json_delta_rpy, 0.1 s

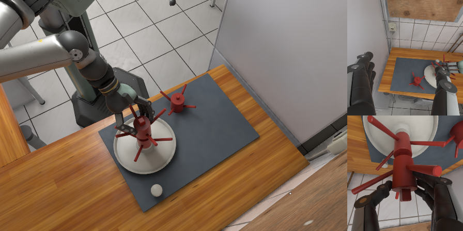R 536 -380 1084, 61 -9 -79, 15 99 0, 48, tips 0 -35 145, 23 24 146, 0 31 146, -23 27 146. L 526 -16 1313, 79 -44 -42, -49 -87 -1, 126, tips 0 76 145, 23 -74 147, 0 -74 147, -23 -74 147. Base. Camera 757 -650 1846, -16 40 -90, 89 45 4

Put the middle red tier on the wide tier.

{"right": {"position": {"x": 0.1, "y": 0.0, "z": -2.5}, "grip": 0.27}}
